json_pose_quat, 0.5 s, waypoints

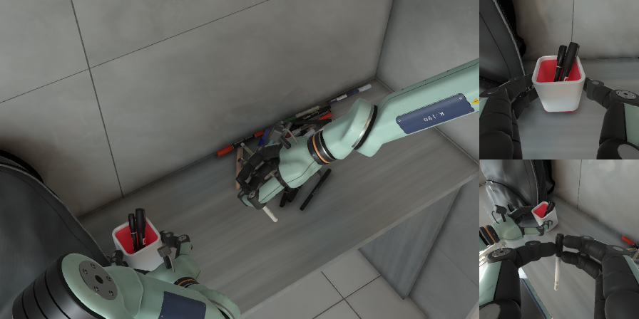R 639 -74 203, 44 61 -66, 70 -69 -18, 8, tips 0 -16 158, 15 15 160, -15 15 160. L 696 137 73, 91 6 -41, 6 -100 0, 77, tips 0 51 176, 15 -49 178, -15 -49 178. Camera 61 307 1105, 54 -35 -76, -54 -84 0
{"right": {"position": [0.639, -0.074, 0.203], "rotation": [0.230, -0.854, -0.317, -0.342], "gripper": 0.008, "thumb": [0.000, -0.016, 0.158], "index": [0.015, 0.015, 0.160], "middle": [-0.015, 0.015, 0.160]}, "left": {"position": [0.696, 0.137, 0.073], "rotation": [0.017, -0.839, -0.026, -0.543], "gripper": 0.077, "thumb": [0.000, 0.051, 0.176], "index": [0.015, -0.049, 0.178], "middle": [-0.015, -0.049, 0.178]}}

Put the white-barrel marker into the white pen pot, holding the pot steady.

{"right": {"position": [0.655, -0.018, 0.245], "rotation": [0.307, -0.752, -0.368, -0.452], "gripper": 0.000, "thumb": [0.000, -0.011, 0.155], "index": [0.015, 0.008, 0.156], "middle": [-0.015, 0.008, 0.157]}, "left": {"position": [0.693, 0.122, 0.073], "rotation": [-0.049, -0.837, 0.070, -0.541], "gripper": 0.063, "thumb": [0.000, 0.035, 0.175], "index": [0.015, -0.037, 0.177], "middle": [-0.015, -0.037, 0.177]}}
